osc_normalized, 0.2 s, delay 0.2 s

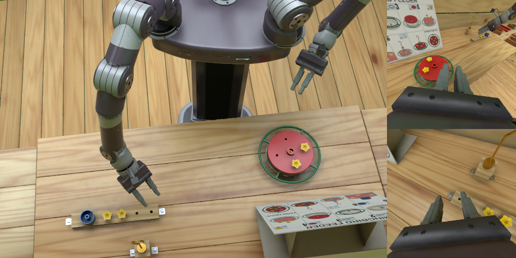R 530 -194 106, 43 48 -76, 74 -68 -2, 43. L 154 265 227, 80 -40 -45, -46 -89 -1, 18. Base. Camera 945 13 1589, -41 -5 -91, -9 100 -2

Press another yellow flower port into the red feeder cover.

[0.101, -0.212, -0.104, -0.004, 0.000, -0.076, 0.08, 0.000, 0.000, 0.000, 0.000, 0.000, 0.000, 0.62, 0.000, 0.000, 0.000]
